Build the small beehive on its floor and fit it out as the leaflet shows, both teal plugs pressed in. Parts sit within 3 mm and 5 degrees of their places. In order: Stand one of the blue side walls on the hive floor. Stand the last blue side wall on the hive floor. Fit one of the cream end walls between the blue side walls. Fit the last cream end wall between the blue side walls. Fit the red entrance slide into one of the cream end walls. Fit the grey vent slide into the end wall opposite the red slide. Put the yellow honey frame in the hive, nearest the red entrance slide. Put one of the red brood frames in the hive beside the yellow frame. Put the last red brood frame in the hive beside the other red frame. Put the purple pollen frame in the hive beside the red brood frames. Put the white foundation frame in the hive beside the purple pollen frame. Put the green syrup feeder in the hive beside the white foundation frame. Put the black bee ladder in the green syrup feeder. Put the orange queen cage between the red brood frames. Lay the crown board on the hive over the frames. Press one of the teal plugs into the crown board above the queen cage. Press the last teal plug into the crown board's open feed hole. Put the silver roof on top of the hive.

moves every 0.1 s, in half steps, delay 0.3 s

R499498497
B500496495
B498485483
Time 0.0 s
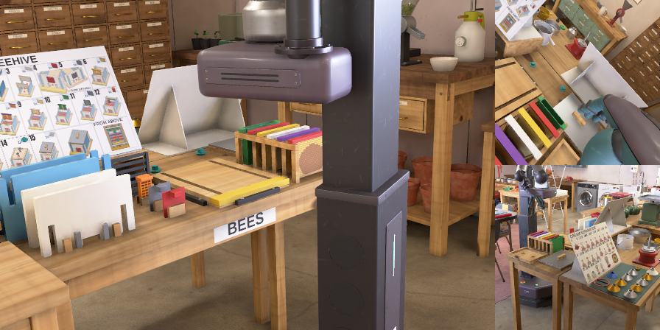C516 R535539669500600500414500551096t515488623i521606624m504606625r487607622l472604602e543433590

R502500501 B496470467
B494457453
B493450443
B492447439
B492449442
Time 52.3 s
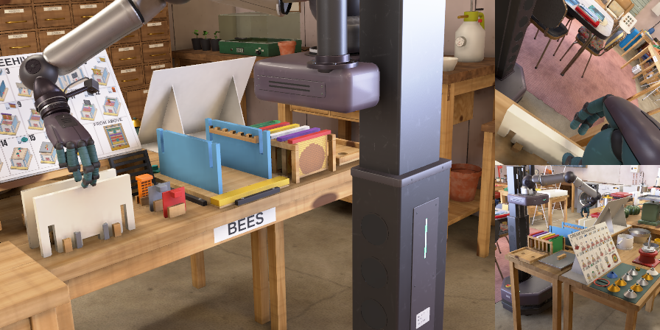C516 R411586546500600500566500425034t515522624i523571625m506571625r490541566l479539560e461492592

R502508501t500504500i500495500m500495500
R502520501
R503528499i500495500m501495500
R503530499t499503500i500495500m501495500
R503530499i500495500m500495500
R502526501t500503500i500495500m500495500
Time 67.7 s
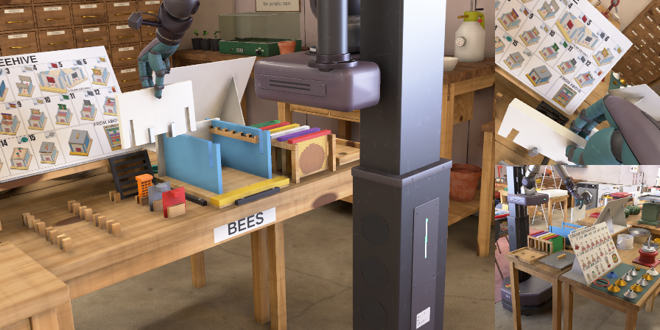C516 R445553610500600500434500575007t515534624i524555626m506556625r490543555l478542551e513427593

R604496605
R609496598
R614494562
R611490505
R601490446
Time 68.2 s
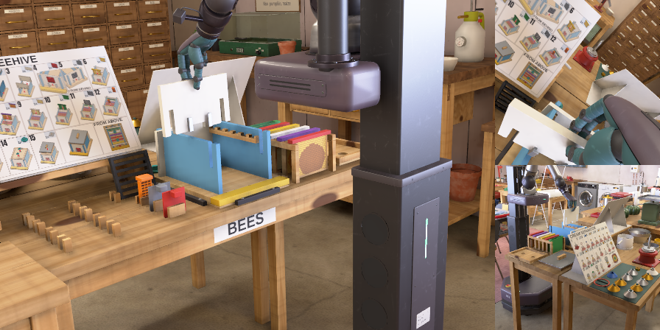C516 R466553632500600500434500575007t515534624i524555626m506556625r490543555l478542551e527424597

R584490405i497489496m500493497
R563502404
R540520427
R522528459
hold
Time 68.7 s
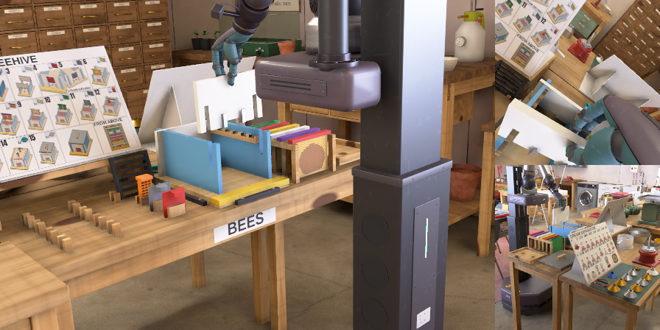C516 R485551624500600500434500575007t514534624i524555626m506556625r490543555l478542551e540420589

R505510493
hold
Rt504517494
hold
hold
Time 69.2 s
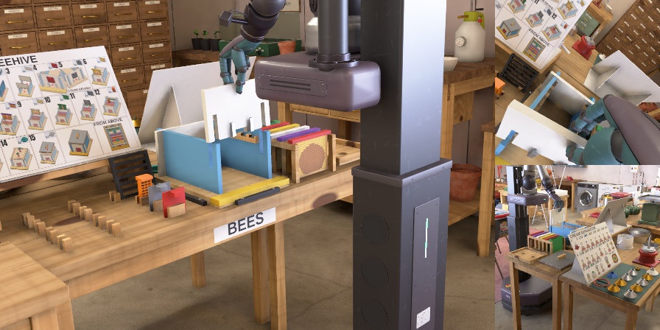C516 R488555618500600500434500575007t514534624i524555626m506557625r490543555l478542551e539421593

R502498501500504500500
R502500501501506503500
R503500499502510505500
R503500497502510505500e503506516
R503500499502508505500
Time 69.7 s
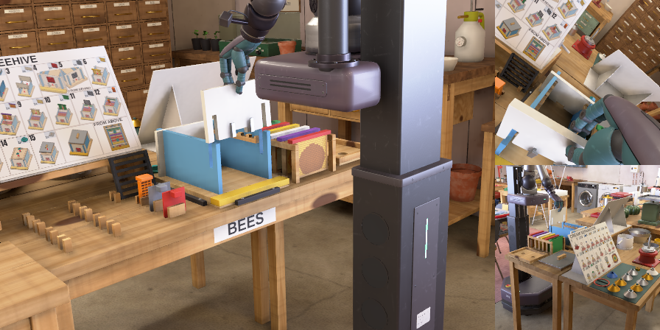C516 R487555618500600500435500576007t515534624i524555626m506556625r490543555l478542551e538421593

R503500499503506503500
hold
hold
hold
hold
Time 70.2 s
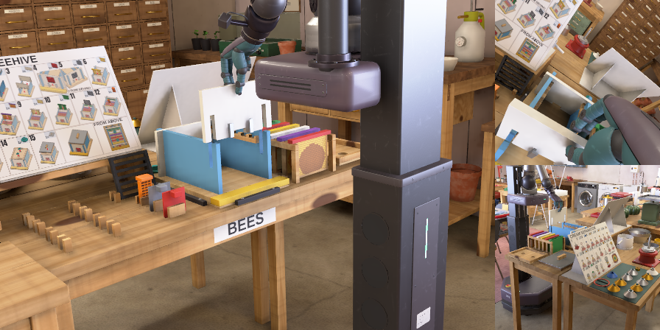C516 R487555618497600502439497579007t515534624i524555626m506556625r490543555l478542551e538422596

R502506501499498502500
R502514501
R502532501499498502500
R502546501499498502500t503516495i497488495
R499560502
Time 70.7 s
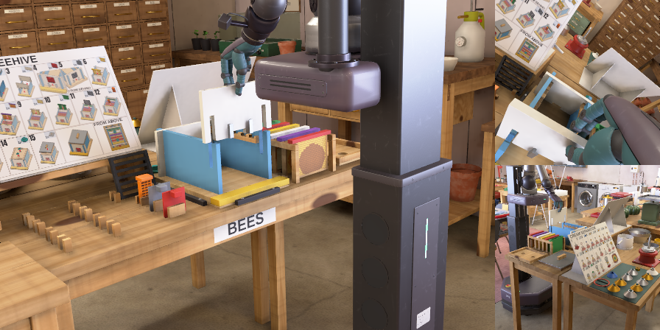C516 R487556618496600502439496579007t515534624i524555626m506556625r490543555l478542551e538423598

R499566502
R499562502
R500554500
R503550499
R503554497
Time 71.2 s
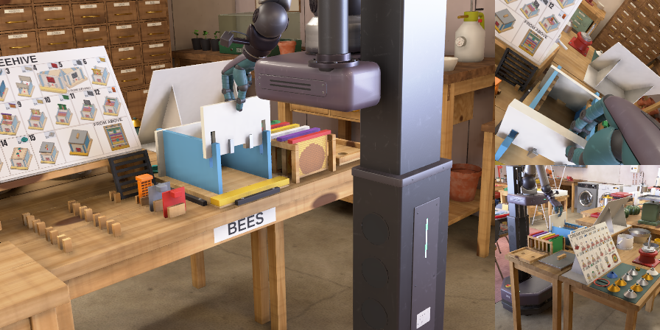C516 R487568619496600501438496579007t515533624i523555626m506556625r490543555l478542551e532436620

R503564497
R503570497
R503564497
R503552499
R503532499
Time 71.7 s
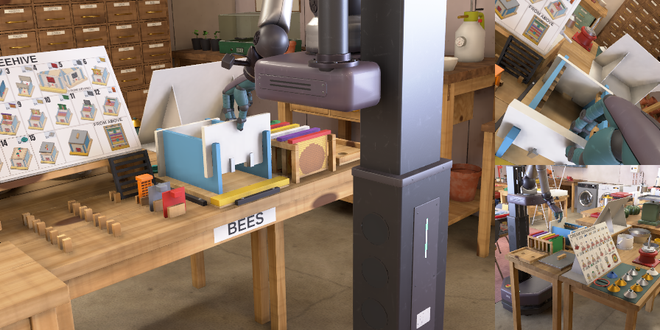C516 R487581619496600501438496579007t515533624i523555626m506556625r490543555l478542551e525452635

hold
hold
hold
hold
Rt502509498i499494498m500497499
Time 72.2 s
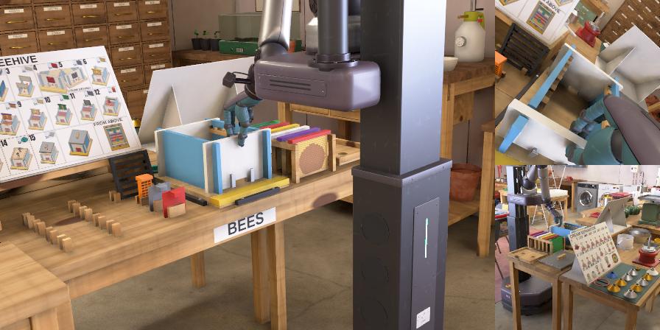C516 R487588619495600502438496578007t515533624i523555626m506556625r490543555l478542551e522461640

R501496498t500501500i500499500m500499500
Rt500498500i500502500m500502500
Rt500496500i500504500m500504500
R503496499t500491499i501513499m500512499r500499502l500499501
R503494499t500486500i500519500m500516500r500496503l500500503e509496499
R503482499t500491500i500514500r500499505l500499503
R503468499r500499504l501498505
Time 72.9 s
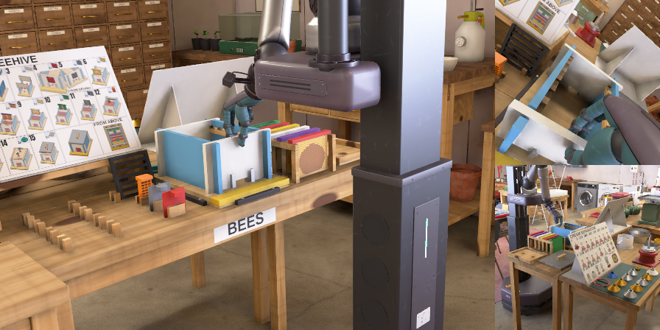C516 R487587619496600501438496578018t514528625i524561626m506562625r490543556l478541551e522461640

R503460499r500501505
R501464498r500499505l500500503
R501476498l500500502
Rr500500502
Rr500500501l501500501
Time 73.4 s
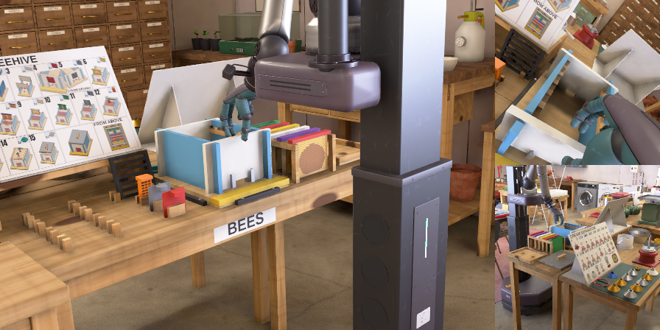C516 R487582619495600502438496579040t514519625i524574626m506574625r490541564l478539557e525454636

R503498499l501500501
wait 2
Ri500501500m500499500
Rt500493501i498509501m499490495
Rt501482501i496520501m499478480
Rt501474499i494525499m500473461
Rt500477498i494521497m500482458
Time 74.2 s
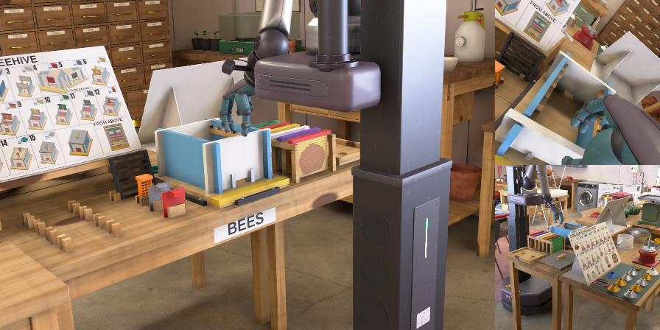C516 R487580619496600501438496579041t514519625i524575626m506573625r490540566l479539559e526452634

Ri495511497m501494474
Rm501499490
Rm500500496
hold
Rm500500499
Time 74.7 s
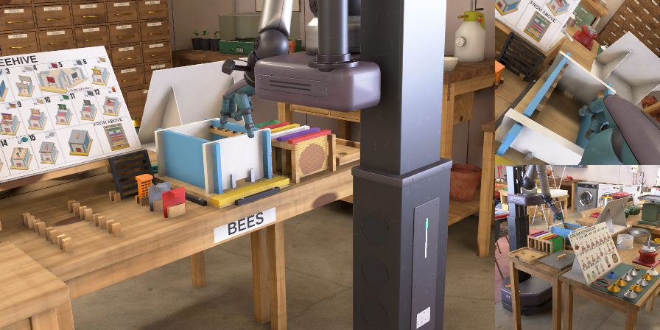C516 R487580619496600501438496579070t515489623i516605624m506544577r490540566l479539559e526452634

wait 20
R481488506499512502500t501516502i500490502
R456478514497528503500t501517502i500488502
R424478521495546507500t500515501i500486501e454482470
R404488522494558511500t500511500i500489500
R398496515493564512500t500512500i500490500
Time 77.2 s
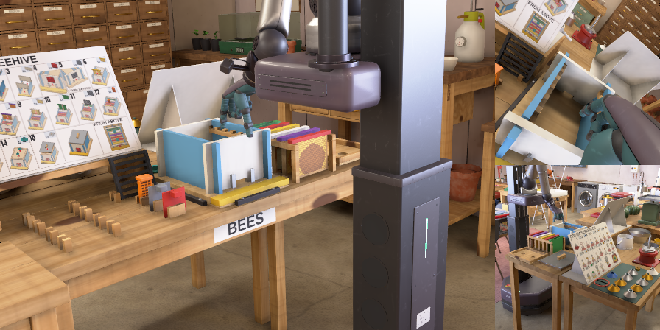C516 R485579620495600501443496582055t515501625i515597626m506544574r490540566l479539559e524450633

R405500503493568512500t500511500i500489500
R418502478495570513500t500504500i500490500
R434502454497570514500t500502500i500496500
R453502427497570514500t500502500i500497500
R469502405500570513500t500500499i500497499
